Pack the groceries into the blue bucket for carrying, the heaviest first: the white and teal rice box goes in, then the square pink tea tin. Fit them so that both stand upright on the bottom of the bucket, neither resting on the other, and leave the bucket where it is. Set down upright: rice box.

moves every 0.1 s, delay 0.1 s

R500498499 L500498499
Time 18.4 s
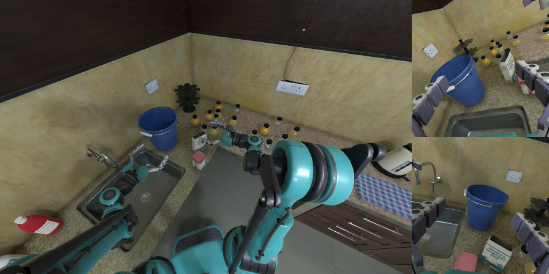C548 R497630378412512546547501588116e541554278 L437636348531518593591523465116e449551235

R504498500500501500500 L502498502499500501500
R510498502500502500500 L505498507498501501497
R519499504500504500500 L511498517494502503500
R527499506500506500500 L517499528491503505497
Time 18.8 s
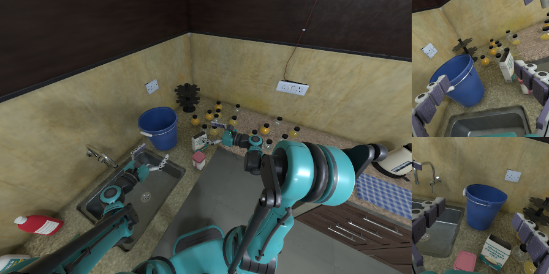C548 R499630378413512548548501588116e541554278 L438636350532519593590524464113e450551234

R533499507500508500500 L524502539487504507500
R536498508500509500500 L529506546484505508497
R536498507500509500500 L532511551482507508500
R536498507500509500500 L532516552482507509497
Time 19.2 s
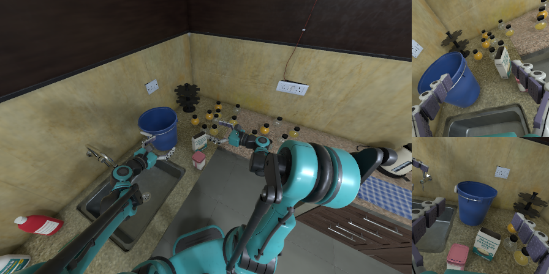C548 R510630381417512555556501583116e543554277 L446637364534536587586524456107e450551234

R536499505500508500500 L532521552482508509500
R537499504500508500500 L531525550482508508500
R537498503501508500500 L530527549482509507497
R537498502501509500500 L530529548482509507494
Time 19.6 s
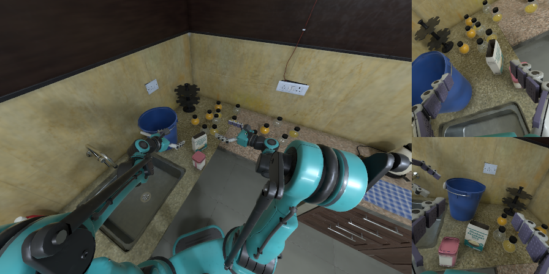C548 R523630383423512563563501577116e545554276 L457645381537557574579522443101e448553247

R537498501500509500500 L529531547482509507500
R537498500500509500500 L528533546482509507500
R533498499500508500500 L528534545483510506500
R527498499500506500500 L527535544483510505496
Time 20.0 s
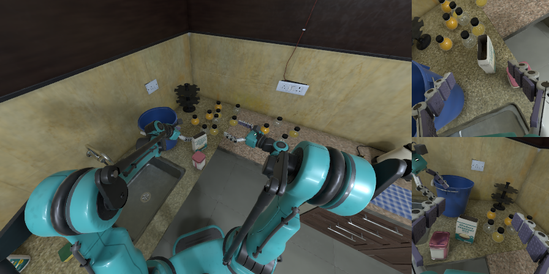C548 R535630384430512570571501571116e547554275 L467656398539574555571515431098e448559268

R517498499500504500500 L525534541484509504500
R508498499 L521530536486508503500
L517524528489507503500
R500498498 L513518521492506502500
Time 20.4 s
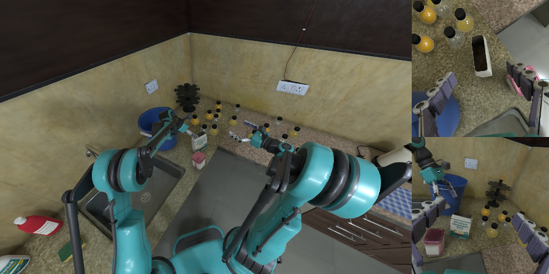C548 R541630384433512573574501567116e548554274 L475668412540584536563504422094e450573288

L509512513495504501500
hold
hold
hold
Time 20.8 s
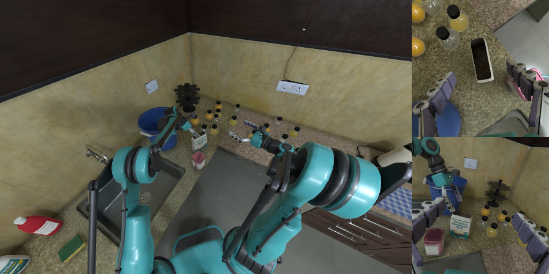C548 R541630383433512573574501567116e548554274 L479672416540587529559500419094e452582297

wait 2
R499498498
R498497497 L499496499
L498496498
hold
